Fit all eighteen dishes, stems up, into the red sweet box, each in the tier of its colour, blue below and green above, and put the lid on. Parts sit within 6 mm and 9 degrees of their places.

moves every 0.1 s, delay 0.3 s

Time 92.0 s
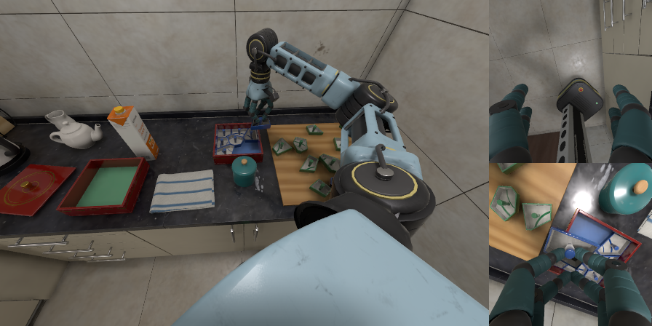C552 R508590380500600501414501450008t518487630i519511630m481506628r481495628e569554339 L383587215500600500514500599112t519566631i519434631m481434631r481566631e408556147 E460552

R500538497499501500500
R500520498
hold
hold
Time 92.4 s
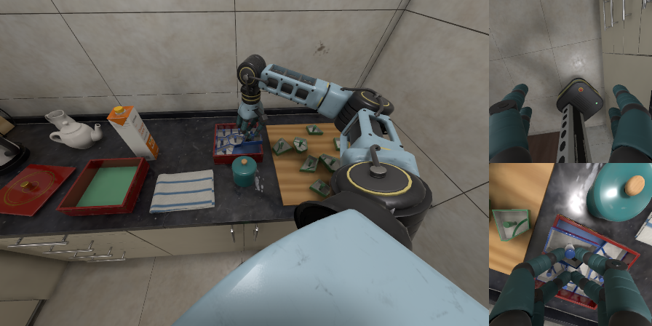C552 R504606375500600500413500452008t518487630i519511630m481506628r481495628e570558338 L383587215500600500514500599112t519566631i519434631m481434631r481566631e408556146 E460552

hold
hold
hold
R501499500
R502499500
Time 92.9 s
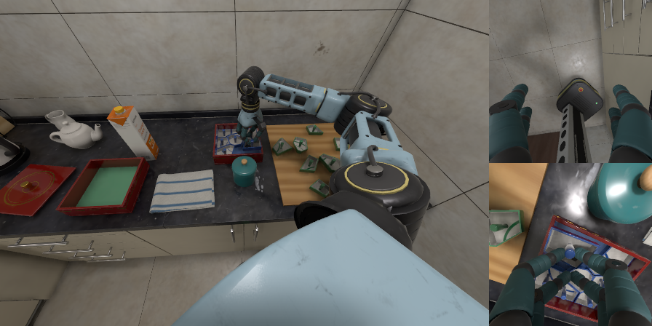C552 R504609375500600500412500452008t518487630i519511630m481506628r481495628e570559338 L383587215500600500514500599112t519566631i519434631m481434631r481566631e408556146 E460552

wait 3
R500502499499502501500
R499505498499504501500
R500515498499504501500
R500523498499503500500
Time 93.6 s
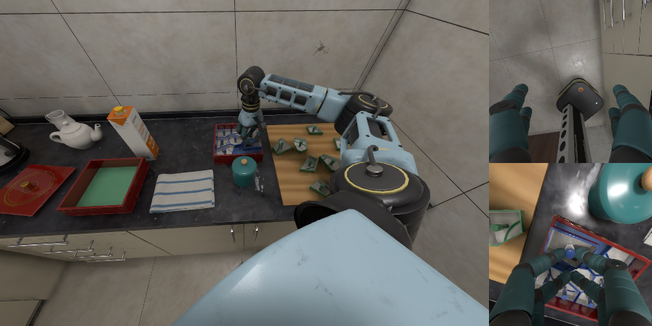C552 R504609375500600500412500452008t518487630i519511630m481506628r481495628e570559337 L383587215500600500514500599112t519566631i519434631m481434631r481566631e408556146 E460552

R501528499
R500527499
R501523498
R502518497
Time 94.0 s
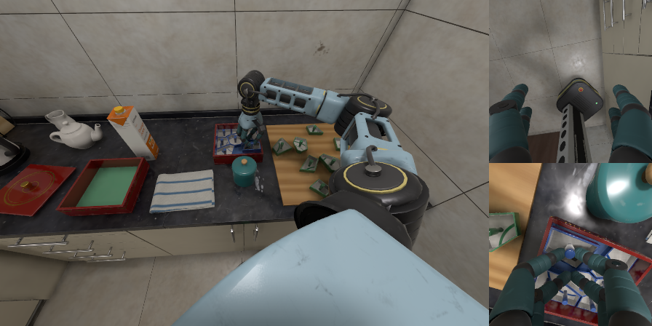C552 R504615375500600498410499456008t518487630i519511630m481506628r481495628e570561337 L383587215500600500514500599112t519566631i519434631m481434631r481566631e408556146 E460552

R503512498
R503507498
hold
hold
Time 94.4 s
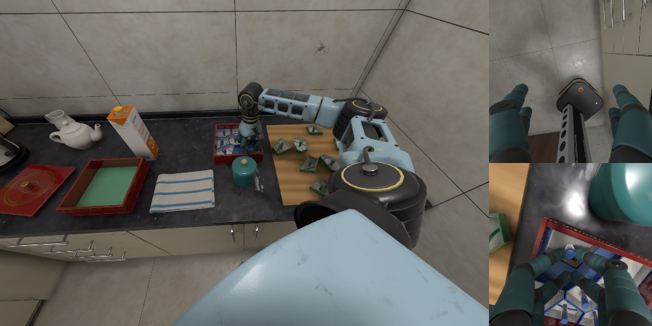C552 R504623374500600498410499456008t518487630i519511630m481506628r481495628e570562337 L383587215500600500514500599112t519566631i519434631m481434631r481566631e408556146 E460552

hold
hold
Rt500505498i500493497m500495498r500504498
Rt500501500i500501500m500499500r500499500
